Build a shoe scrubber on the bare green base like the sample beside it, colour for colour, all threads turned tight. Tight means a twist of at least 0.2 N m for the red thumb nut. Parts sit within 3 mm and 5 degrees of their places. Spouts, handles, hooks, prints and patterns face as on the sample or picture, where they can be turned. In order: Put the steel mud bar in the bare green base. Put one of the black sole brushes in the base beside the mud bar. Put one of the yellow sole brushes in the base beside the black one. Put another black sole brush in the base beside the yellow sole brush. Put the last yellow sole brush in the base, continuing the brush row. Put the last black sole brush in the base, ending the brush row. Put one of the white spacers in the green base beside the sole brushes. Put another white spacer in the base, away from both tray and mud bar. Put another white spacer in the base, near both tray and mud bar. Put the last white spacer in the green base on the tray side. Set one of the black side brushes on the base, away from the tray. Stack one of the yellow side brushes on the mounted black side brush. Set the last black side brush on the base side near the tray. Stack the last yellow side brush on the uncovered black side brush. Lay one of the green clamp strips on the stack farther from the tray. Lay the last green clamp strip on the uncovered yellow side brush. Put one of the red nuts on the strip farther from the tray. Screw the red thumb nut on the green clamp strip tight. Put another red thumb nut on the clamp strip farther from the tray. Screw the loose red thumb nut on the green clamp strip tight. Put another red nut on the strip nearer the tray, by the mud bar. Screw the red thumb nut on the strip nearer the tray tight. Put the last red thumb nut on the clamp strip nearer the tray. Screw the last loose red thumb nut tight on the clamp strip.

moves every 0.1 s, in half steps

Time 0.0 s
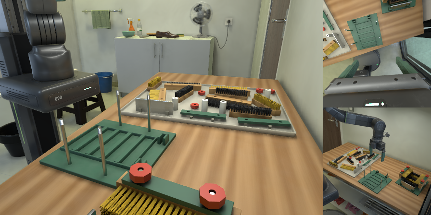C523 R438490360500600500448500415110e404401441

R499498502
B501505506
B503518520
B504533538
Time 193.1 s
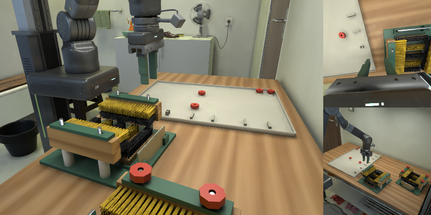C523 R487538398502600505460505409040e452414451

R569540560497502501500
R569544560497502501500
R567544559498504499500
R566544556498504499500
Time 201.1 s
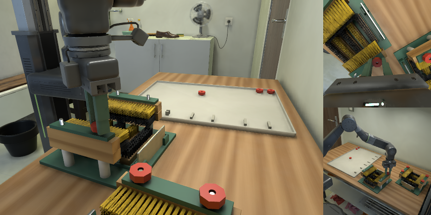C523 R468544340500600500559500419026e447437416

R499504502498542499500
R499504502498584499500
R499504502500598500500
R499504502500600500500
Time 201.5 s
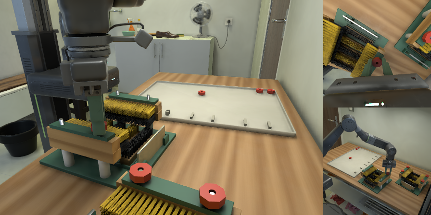C523 R468544340500600500513500401026e447437416

R499504502500602500500
R499502502500602500500
R498502504500600500500
R498502504500600500500
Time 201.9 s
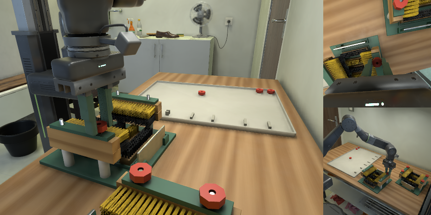C523 R468544340500600500441500419026e447437416

R498502504500602500500
R498502504500602500500
R500502504500602500500
R500502504500600500500
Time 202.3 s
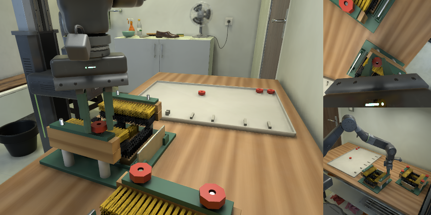C523 R468544340500600500401500483026e447436416

R500502504500600500500
R500502504500602500500
R500502504500602500500
R500502504500600500500
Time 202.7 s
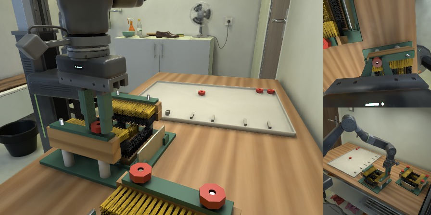C523 R468544340500600500417500555026e447436416

R500502504500600500500
R501502503500602500500
R503502504501602498500
R503502504501600498500
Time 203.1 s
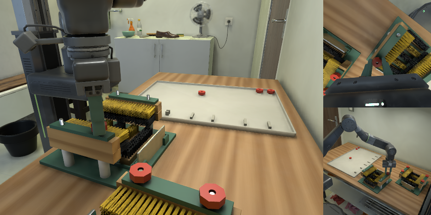C523 R468544340500600500478500598026e447437416

R503502504500600500500
R503502504500602500500
R501502503501602498500
R501502503499594497500
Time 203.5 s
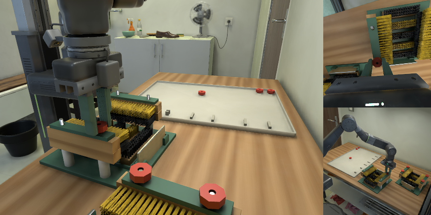C523 R468544340500600500552500586026e447437416

R502502501500558500500
R502502501500522500500
hold
hold
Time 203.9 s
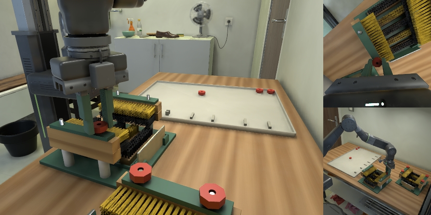C523 R468544340500600500572500569026e447437416

R502502501498500499511
hold
hold
hold
hold
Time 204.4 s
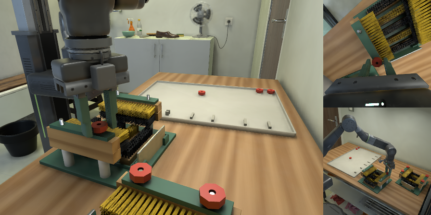C523 R468545340500600500572500569037e447437416

hold
R498496504
hold
hold
hold
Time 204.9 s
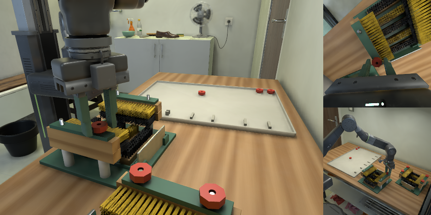C523 R468545340500600499572500569037e447436416

R499498502500456500500
R499498502500412500500
R499498502500398500500
R499498502500398500500
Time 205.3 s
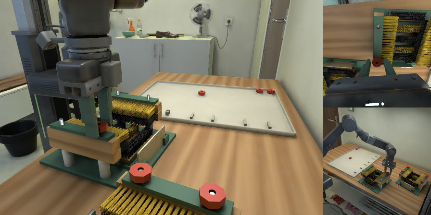C523 R468545340500600500518500598037e447437416

R498498504500398500500
R498498504500398500500
R499498502500398500500
R499498502500398500500
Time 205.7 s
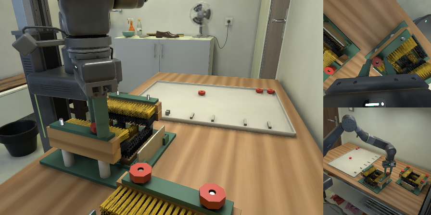C523 R468545340500600500444500583037e447437416

R499498502500396500500
R499496502500396500500
R499498502500398500500
R499498502500398500500
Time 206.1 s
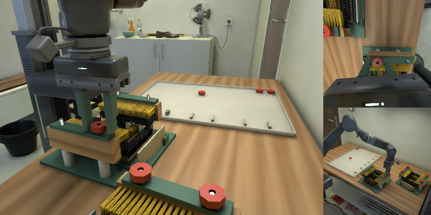C523 R468545340500600500402500518037e447437416

R499498502500398500500
R498498504500398500500
R498498504500398500500
R499496502498396499500
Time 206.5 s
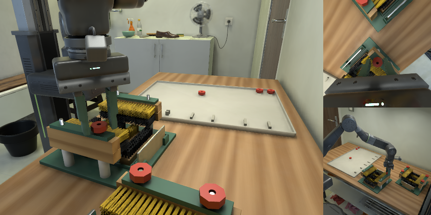C523 R468545340500600500417500444037e447437416

R499496502498396499500
R499498502500398500500
R499498502499398502500
R499498502500398500500
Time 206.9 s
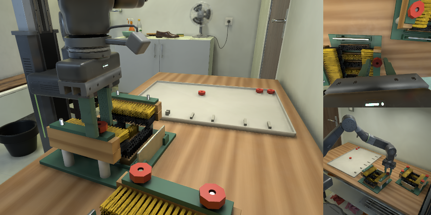C523 R469544340500600500482500402037e447437416

R498498504500398500500
R497498501500398500500
R499498502498396499500
R499498502498396499500
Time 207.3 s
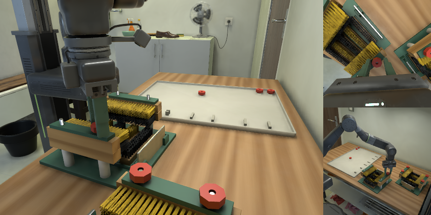C523 R468545340500600500557500418037e447437416

R498496504500398500500
R499498502500398500500
R499498502500398500500
R499498502500404500500
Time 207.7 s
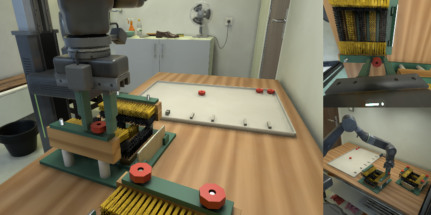C523 R468544340500600500598500481037e447437416

R499498502498440499500
hold
R498496504500498500500
R498498504500500500478
R499498502
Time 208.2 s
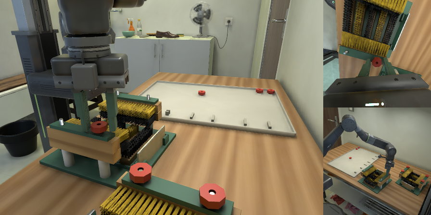C523 R468544340500600500600500498037e447436416

hold
hold
hold
hold
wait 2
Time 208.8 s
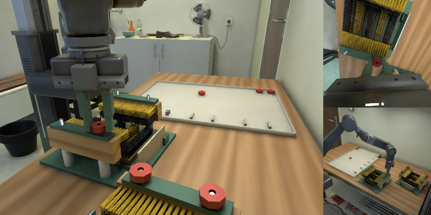C523 R468544340500600500600500498026e447436416

R499498502500544500500
R499498502500588500500
R499498502500602500500
R499498502500602500500
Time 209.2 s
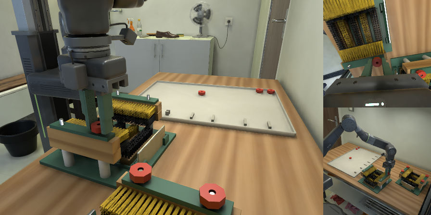C523 R468544340500600500580500440026e447436416

R501498503500602500500
R501498503500602500500
R501498503500602500500
R499498502500604500500
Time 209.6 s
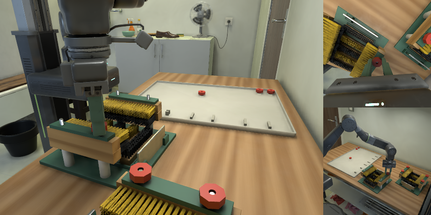C523 R468544340500600500515500401026e447437416

R499498502500604500500
R499498502500602500500
R499498502500602500500
R501498503500604500500
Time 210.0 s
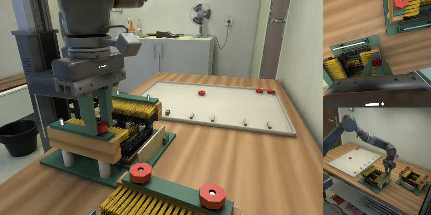C523 R468544340500600500440500420026e447437416

R501498503498604499500
R501498503498602499500
R501498503500602500500
R499498502500602500500
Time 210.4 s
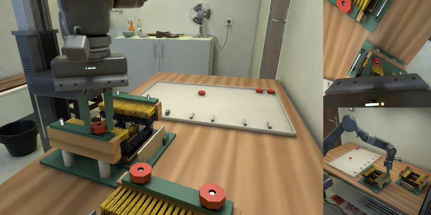C523 R468545340500600500401500485026e447437416

R499498502498602499500
R501498503498604499500
R501498503500604500500
R501498503500602500500
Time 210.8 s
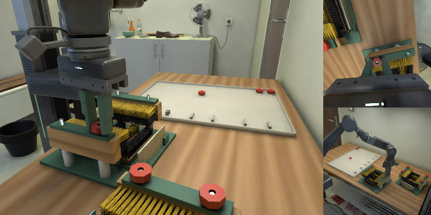C523 R468545340500600500420500560026e447437416

R501498503498602499500
R501498503500604500500
R501498503500604500500
R501498503500602500500
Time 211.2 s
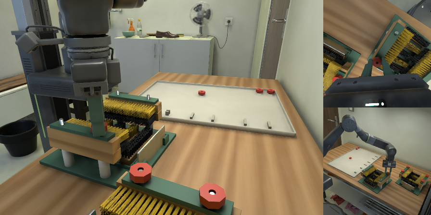C523 R468545340500600500486500599026e447437416

R501498503500602500500
R501498503500602500500
R501498503500602500500
R501498503500596500500
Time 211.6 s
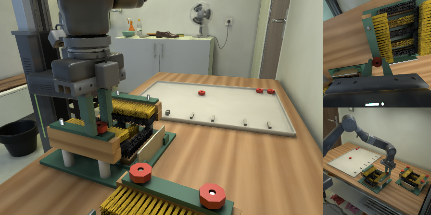C523 R468545340500600500559500581026e447437416

R501498503500560500500
R501498503500520500500
hold
R501498503500500500500
hold
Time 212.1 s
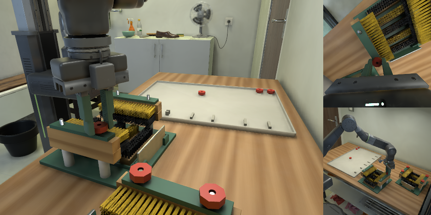C523 R468545340500600500572500569026e447437416

R501498503500498500511
hold
hold
hold
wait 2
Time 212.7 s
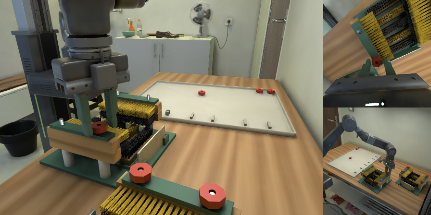C523 R469545340500600500572500569037e447437416

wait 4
R497498501
hold
hold
hold
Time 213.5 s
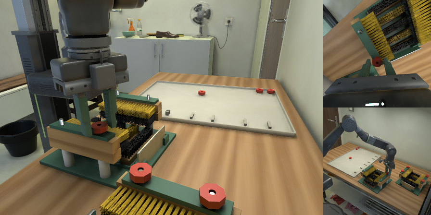C523 R468545340500600500572500569037e447437416

R498498504500458500500
R498498504500414500500
R499498502500398500500
R499498502500398500500
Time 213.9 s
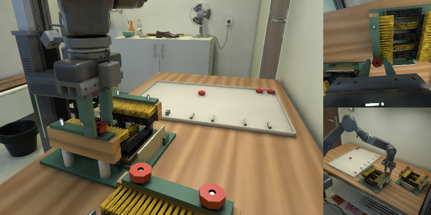C523 R468545340500600500528500596037e447437416

R499498502500398500500
R499498502500396500500
R499498502500396500500
R499498502500398500500
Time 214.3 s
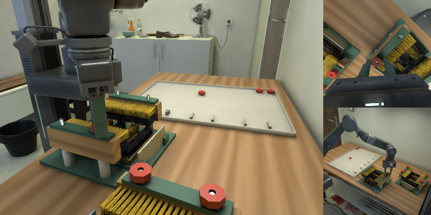C523 R468545340500600500452500588037e447437416

R498498504500398500500
R498498504501398498500
R499496502500398500500
R497498501500398500500
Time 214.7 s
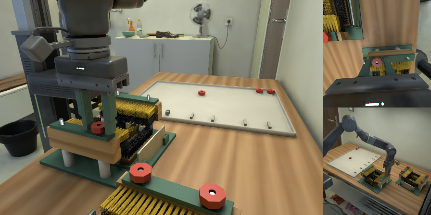C523 R468545340500600500404500528037e447437416

R499498502500396500500
R499498502500396500500
R499498502500398500500
R498498504500398500500
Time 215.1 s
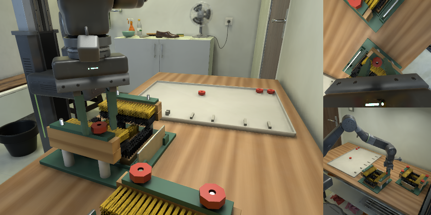C523 R468545340500600500412500452037e447437416

R498498504500398500500
R499496502500398500500
R499498502500398500500
R499498502498396499500
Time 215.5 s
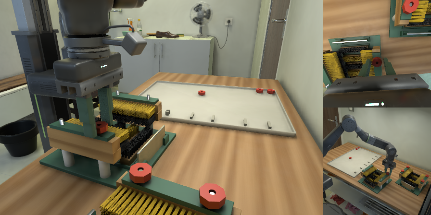C523 R468545340500600500471500404037e447437416

R499498502498396499500
R499498502500398500500
R498498504500398500500
R499498502500398500500
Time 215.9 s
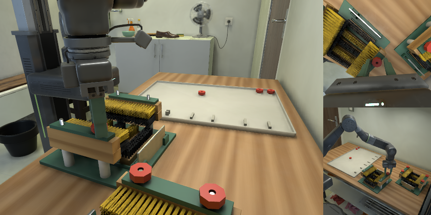C523 R468545340500600500539500408037e447437416

R499498502500398500500
R499498502500398500500
R499498502498396499500
R499498502498404499500
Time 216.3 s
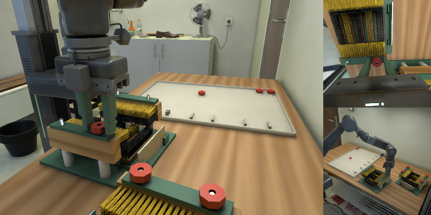C523 R468545340500600500596500472037e447437416

R498498504500442500500
R498498504500480500500
hold
R499498502500500500478
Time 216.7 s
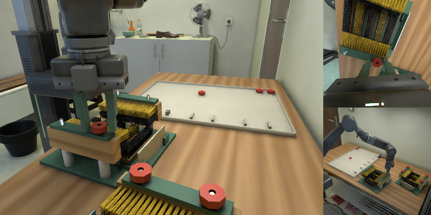C523 R468545340500600500600500498037e447437416

hold
hold
hold
hold
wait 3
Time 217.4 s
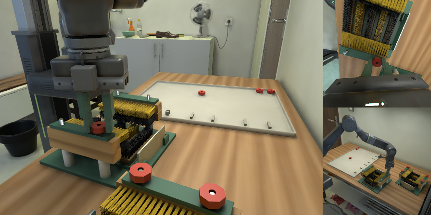C523 R468545340500600500600500498027e447437416

R499496502500544500500
R499496502500588500500
R499496502500602500500
R499496502500602500500
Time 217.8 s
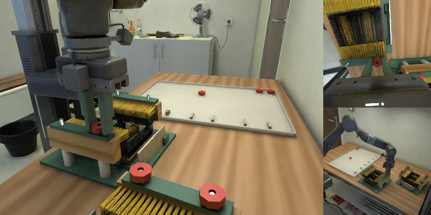C523 R468545340500600500586500448027e447437416

R499496502500602500500
R499496502500602500500
R499496502500602500500
R499496502500604500500
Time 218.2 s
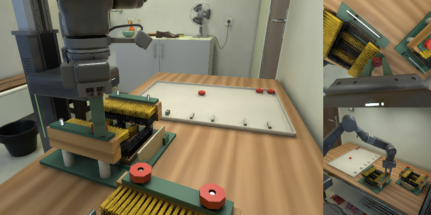C523 R468545340500600500534500406027e447437416

R499498502500604500500
R499498502500602500500
R499496502500602500500
R499496502500604500500
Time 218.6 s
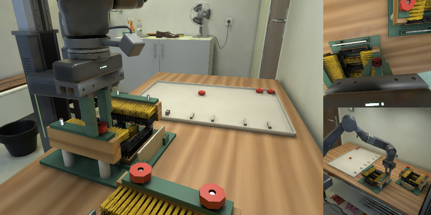C523 R468545340500600500448500414027e447437416

R499496502500604500500
R499496502500602500500
R499496502500602500500
R499496502500602500500
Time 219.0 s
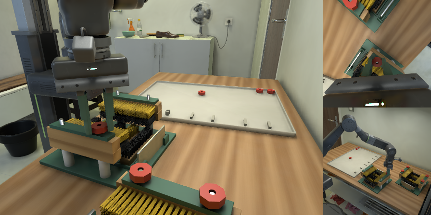C523 R468545340500600500403500476027e447437416

R499498502500602500500
R499498502500604500500
R499496502500604500500
R499496502500602500500
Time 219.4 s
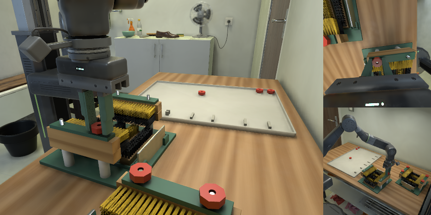C523 R468545340500600500415500552027e447437416

R499496502500602500500
R499496502500604500500
R499496502500604500500
R499496502500602500500
